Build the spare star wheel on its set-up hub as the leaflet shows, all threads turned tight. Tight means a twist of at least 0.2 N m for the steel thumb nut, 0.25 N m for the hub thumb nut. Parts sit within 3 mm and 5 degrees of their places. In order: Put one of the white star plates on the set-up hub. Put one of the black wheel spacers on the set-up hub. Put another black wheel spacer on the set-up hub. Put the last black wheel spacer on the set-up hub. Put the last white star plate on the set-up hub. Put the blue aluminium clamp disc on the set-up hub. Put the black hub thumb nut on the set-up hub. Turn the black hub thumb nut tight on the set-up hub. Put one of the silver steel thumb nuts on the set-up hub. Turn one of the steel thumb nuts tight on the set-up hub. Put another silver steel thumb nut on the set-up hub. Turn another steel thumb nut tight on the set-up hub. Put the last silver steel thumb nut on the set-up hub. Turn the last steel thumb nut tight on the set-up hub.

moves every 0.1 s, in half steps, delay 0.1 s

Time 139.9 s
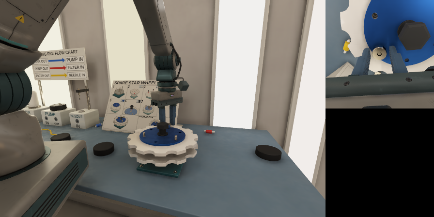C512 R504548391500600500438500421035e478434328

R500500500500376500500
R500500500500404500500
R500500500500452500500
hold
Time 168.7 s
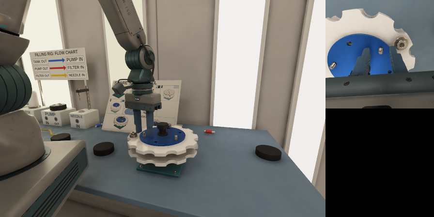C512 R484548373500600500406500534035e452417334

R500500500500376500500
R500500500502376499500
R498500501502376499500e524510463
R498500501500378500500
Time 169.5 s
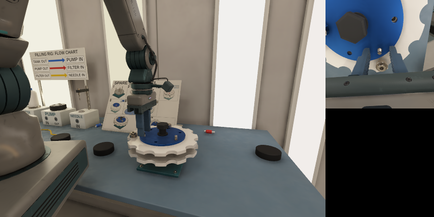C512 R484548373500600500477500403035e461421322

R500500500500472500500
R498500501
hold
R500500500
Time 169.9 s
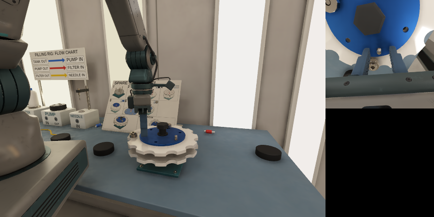C512 R484548373500600500510500400035e463423319

hold
R500500500500526500465e497498505
R500500500500570500500
R500500500500604500500
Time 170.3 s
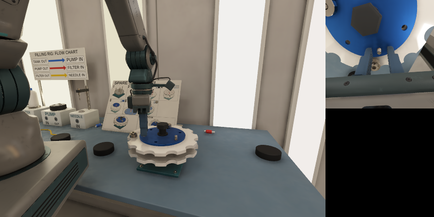C512 R484548373500600500496500400012e463423319

R500500497498616501500
R500500497498600501500
R500500500500456500500
hold
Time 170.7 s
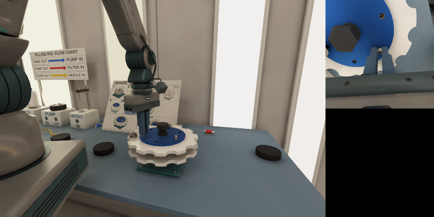C512 R484548373500600500448500415007e458420326

hold
hold
hold
R500500500500498500528
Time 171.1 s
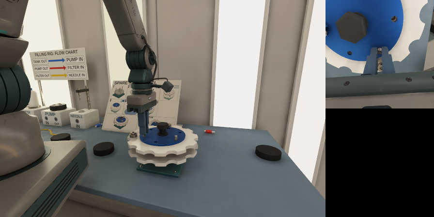C512 R484548373500600500465500406007e459421324

hold
hold
hold
R498490501500500497500
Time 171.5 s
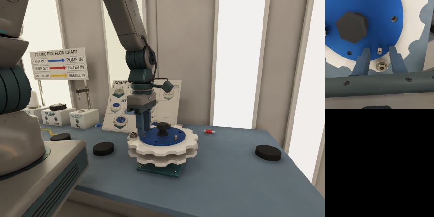C512 R484548373500600500465500406035e460421324

R494470502e471486492
R491466505495502491500
R494478502488508481500
R492492503483512472500
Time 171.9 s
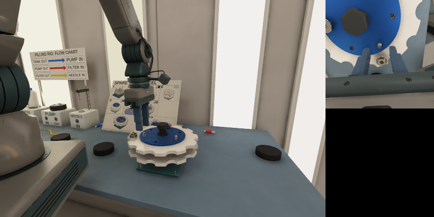C512 R483542374507600497463499407035e451417327

R491498505482512471500
R488500501481512469500
R490500503482512468500
R487502506482512468500
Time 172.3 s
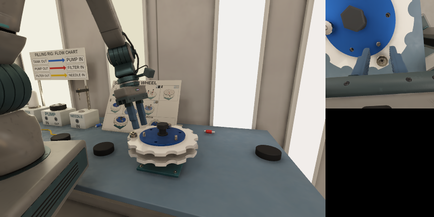C512 R481542374528594483454497411035e445415338

R487502506484512470500
R488502504484514470500
R487502503481514469500e532526556
R485500504481512469500e535532564
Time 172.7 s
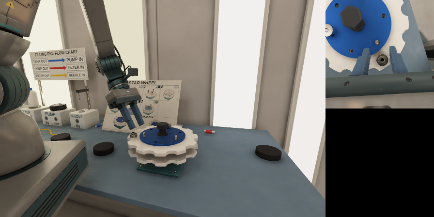C512 R479542375544585471447498415035e447417346

R485500504482512468500e532534569
R490498503487510474500
R494500502
R500500500498502497500
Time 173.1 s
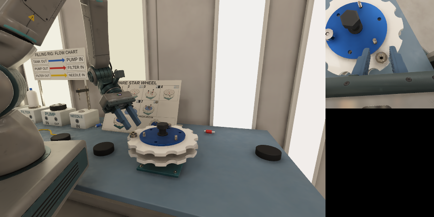C512 R476542377557571458441501419035e453424360

R500500497
R500500500
hold
hold
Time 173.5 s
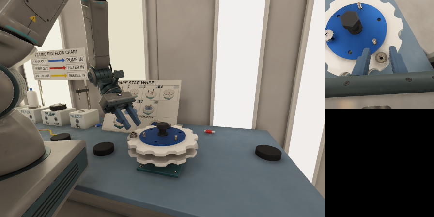C512 R476542376557570458440500420035e454424360

R496516501
R494530502502502499500
R496532501
R497526500
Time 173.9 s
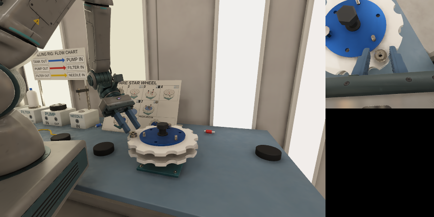C512 R475546377557570458440501420035e456426363

hold
R500506500
hold
R500500500
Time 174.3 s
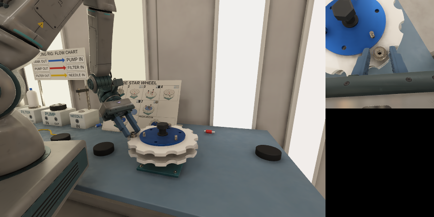C512 R475549377557570458440501420035e458429366

hold
hold
R500500500500500500485
hold
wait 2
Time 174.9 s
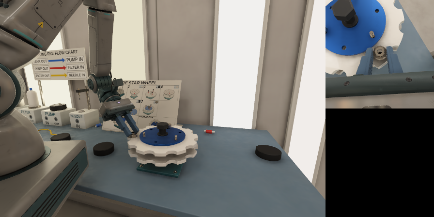C512 R475549377557570458440501420024e458429366

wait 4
R499482506
R497468515502498503500
R487466526507496515500
R476476534511492527500
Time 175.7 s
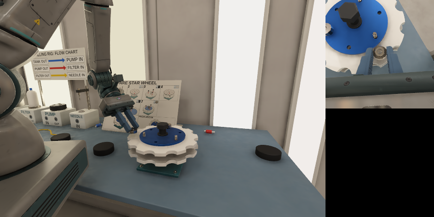C512 R474544379555574460441500419024e454424361

R468486543516490536500
R463490547518490539500e489478447
R462490548519490541500
R462490548518490542500
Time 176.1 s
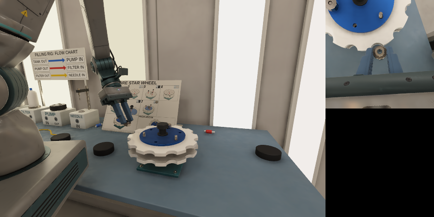C512 R467542387538588471447495416024e451420353

R462492548519490544500
R463498547519490541500
R463502544519490541500
R461506544518490542500
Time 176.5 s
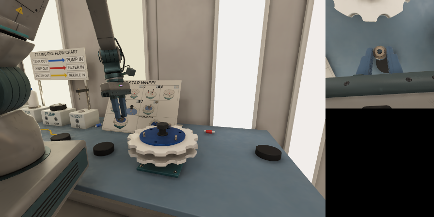C512 R458541398508599487457491410024e455420344

R459516548518490542500
R457526549518490542500
R456534550518488542500e606576498
R456542547518490542500
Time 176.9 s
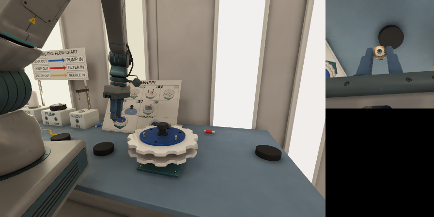C512 R450544407482598497465491407024e468427343

R457548546519490541500
R459550545519490541500
R459548545519490541500
R459548542517490540500
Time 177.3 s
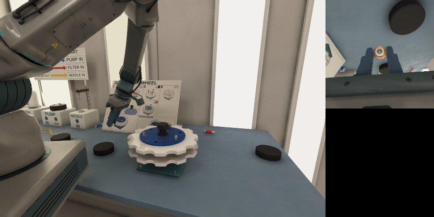C512 R441555418450586508476495403024e494455345

R463548540517490538500
R468550533516492533500
R480552520509496521500
R491548507
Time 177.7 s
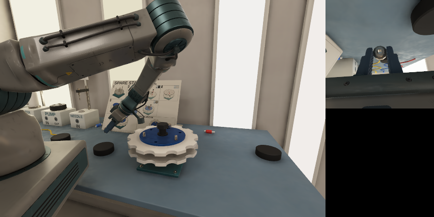C512 R434566425430571512483500402024e505481347

R497530502
hold
hold
hold
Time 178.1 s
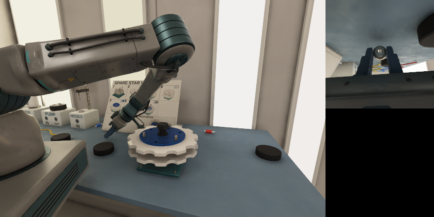C512 R434570425430571512483500402024e505484349

hold
R500502500
R500506500
R500510500
R499512498
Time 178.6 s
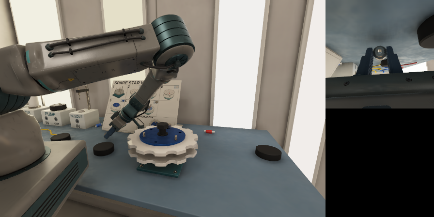C512 R434571425430571512483500402024e505484349

R499512498498500501500
R497510500
R498508501
R500506500
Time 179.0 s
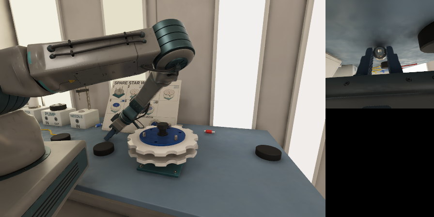C512 R434573425430570512483499402024e505486350

R500506500
R500500500
hold
hold
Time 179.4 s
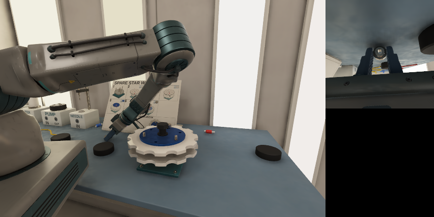C512 R434573425430570512483499402024e505486350

hold
hold
hold
R500500500500500500511
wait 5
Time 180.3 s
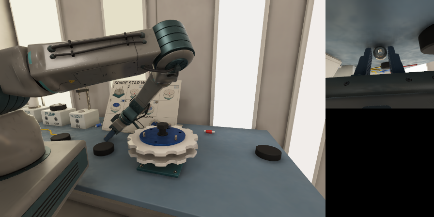C512 R434573425430570512483499402035e505486350

R500500500499498496500
R500498500498498484500
R500496500495500471500
R497494500493500462500
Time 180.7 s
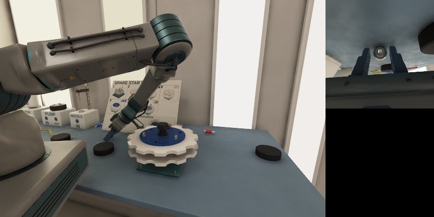C512 R434573425435576511483499401035e504482352

R498496501492500461500
R500498500492500461500
R500498500492500461500
R499498498495500461500
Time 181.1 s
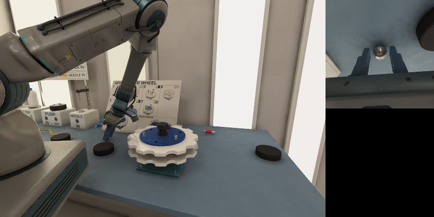C512 R433573425462593505483499402035e485455369

R497498500493498462500
R500498500492498461500
R500498500492500461500
R498498501495500461500
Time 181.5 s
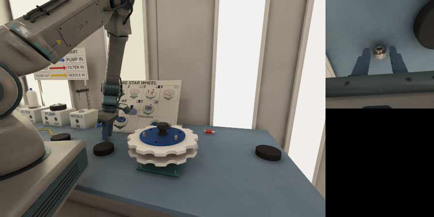C512 R433572425486599501483499401035e468444379

R500498500493500462500e395474545
R500500500492500461500
R500500500493500459500
R498500501493498459500e416504538
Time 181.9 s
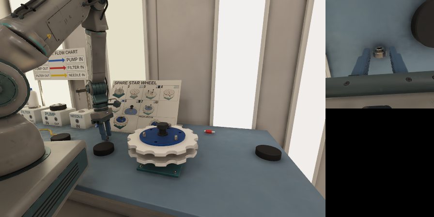C512 R433572425518598496482500402035e440437390

R500498500492500461500
R500500500492500461500
R499502498492500461500
R497502500492500461500
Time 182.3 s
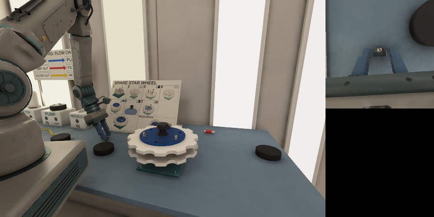C512 R433572426541591492482499402035e429440396

R500502500493498462500
R500502500495498461500
R500502500494500464500
R500502500496500475500
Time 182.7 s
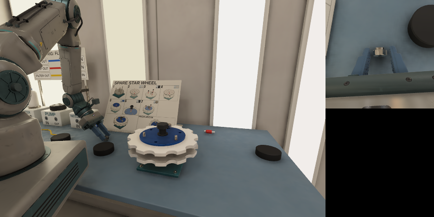C512 R432573426565575489483500401035e415447403

hold
hold
hold
hold
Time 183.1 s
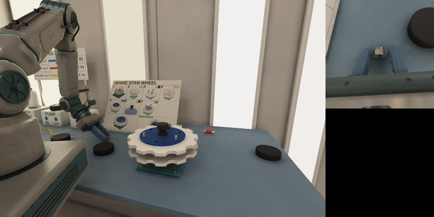C512 R432573426570570488483500402035e410450406

R496500501
R493502501500500500485
R493502501
hold
hold
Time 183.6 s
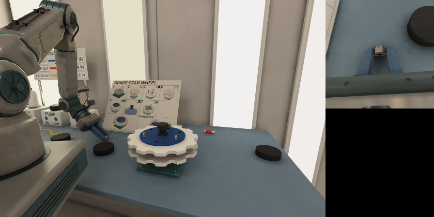C512 R431573426570570488483500402024e410451406

hold
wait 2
R500494500
R500490500501500504500
R500490500502500516500
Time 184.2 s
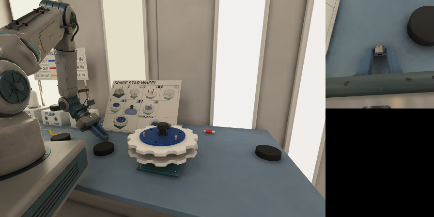C512 R431572426570570488483500401024e410450406

R500494500505500529500
R498494501507502538500
R500496500507502541500
R498498501507500541500
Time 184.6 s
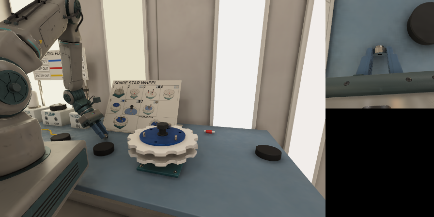C512 R431571426554584490482500402024e417444401

R498498501508500539500
R497498500507500538500
R497498500507500538500
R500498500508500539500
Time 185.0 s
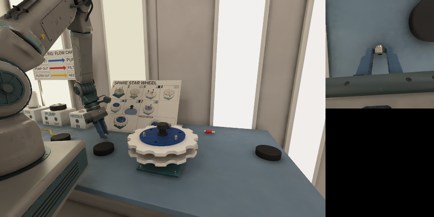C512 R431571426528596495483500401024e430437393

R500498500508500539500
R500500500507500538500
R498500501505500539500
R500500500507500541500
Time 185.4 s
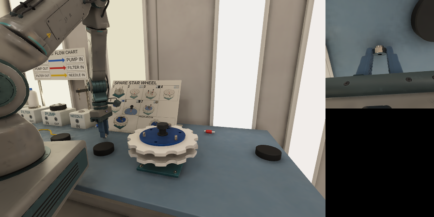C512 R431570426501600500483500401024e447437386

R500500500508502539500e621544450
R500502500508502539500
R498502501507500538500
R500502500507500538500
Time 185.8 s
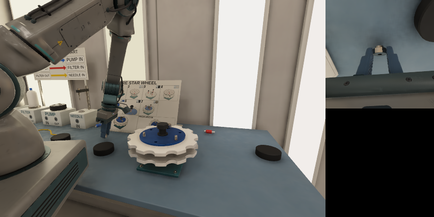C512 R431571426469595505483500401024e477449373

R499502498508500539500
R498504501508500539500
R498504501508500539500
R497504500505500539500
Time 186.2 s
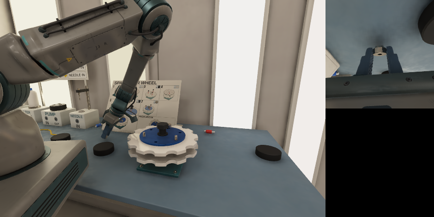C512 R431571426447584509483500401024e493463363

R499502498506500536500
R500502500505500522500
R498500501502500509500
R498500501
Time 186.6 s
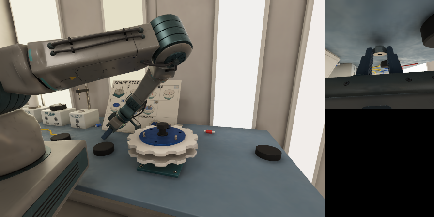C512 R431571426431571512483500401024e504483352

hold
hold
hold
hold
hold
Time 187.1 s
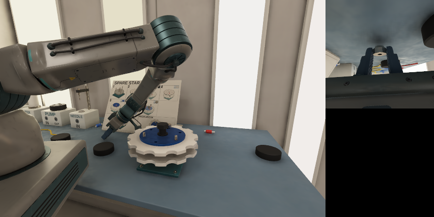C512 R430571426431571512483500401024e504483352

R500502500
R499506498
R499508498
R500506500
R500504500
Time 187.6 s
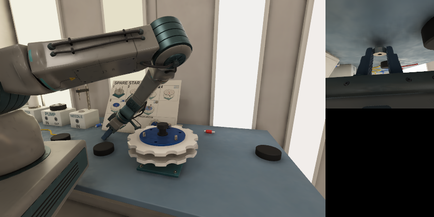C512 R430573426431571512483500401024e504484353

R500504500
R500506500
hold
R500504500
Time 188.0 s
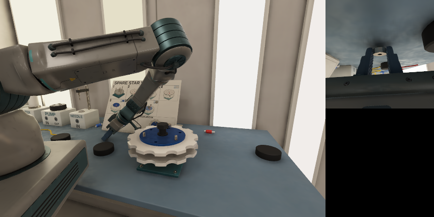C512 R430574426431571512483500401024e504485353

R500500500
hold
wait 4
R500500500500500500515
hold
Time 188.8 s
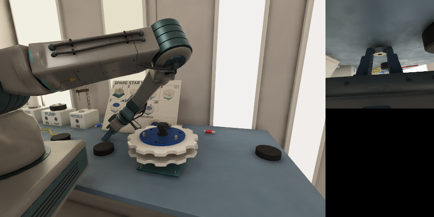C512 R431574426431571512483500401029e504485353

hold
hold
R498500501499500496500
R500498500496500482500
